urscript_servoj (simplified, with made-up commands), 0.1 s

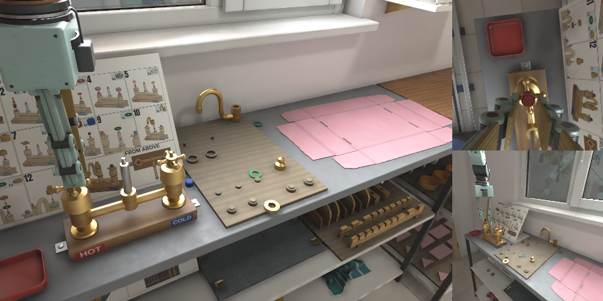R joints -46 50 93 0 37 -29, 613 610 956, 0 0 -100, 97 -26 0, 26. Torso joints 231. Camera 109 617 1303, 71 -42 -56, -48 -87 5
servoj([-0.8078, 0.8695, 1.6309, 0.0009, 0.6394, -0.5039])
rq_move(218)
set_torso([0.231])

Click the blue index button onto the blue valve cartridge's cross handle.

servoj([-0.8078, 0.8622, 1.6304, 0.0008, 0.6475, -0.5039])
rq_move(206)
